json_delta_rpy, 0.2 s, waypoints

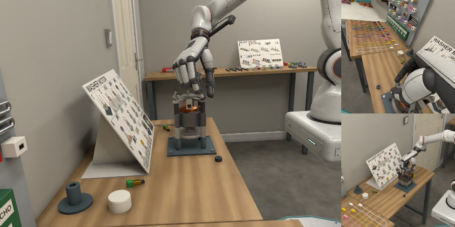R 500 38 996, -23 24 -94, 71 70 0, 7, tips 22 46 177, 22 86 178, 9 62 106, -14 57 94, -31 56 84. Base. Camera 599 871 1165, 2 -96 -27, -100 0 -6

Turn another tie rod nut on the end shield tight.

{"arm": {"position": {"x": 14.8, "y": -0.9, "z": -0.8}, "rotation": {"roll": 0.0, "pitch": -0.2, "yaw": 0.5}, "thumb": {"thumb_x": -1.0, "thumb_y": -0.3, "thumb_z": 0.1}, "index": {"index_x": -0.4, "index_y": -1.4, "index_z": 0.2}, "middle": {"middle_x": 0.0, "middle_y": 0.1, "middle_z": -0.4}, "little": {"little_x": 0.4, "little_y": 0.0, "little_z": -0.2}}, "base": {"forward": -0.1, "left": 0.2, "turn_left": 0.1}}
